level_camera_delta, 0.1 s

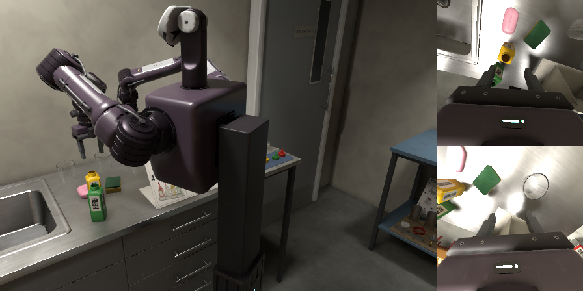R -376 543 1310, 0 100 0, 32 0 95, 64. L -487 520 1129, 0 100 0, 67 0 75, 64. Base. Camera 751, 1 39 92, 100 -1 0

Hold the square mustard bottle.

R499500500500500500500 L494535496500520500503 B500500500
